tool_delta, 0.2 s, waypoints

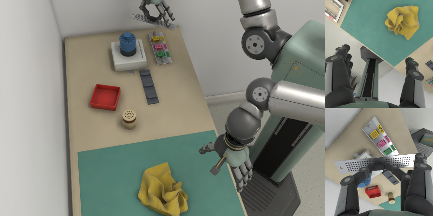R -4 899 1145, 3 100 -2, 93 -4 -36, 23, tips 0 -21 144, 23 87 141, 0 19 146, -23 80 144. L 212 826 388, 0 100 0, -74 0 67, 126, tips 0 76 145, 23 -74 147, 0 -74 147, -23 -74 147. Base. Camera 1101, 3 81 58, 100 -4 0

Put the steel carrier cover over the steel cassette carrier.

R517514530500498543486t500509497i500500500m500487496r500500500 L500500500500500500500 B500499500
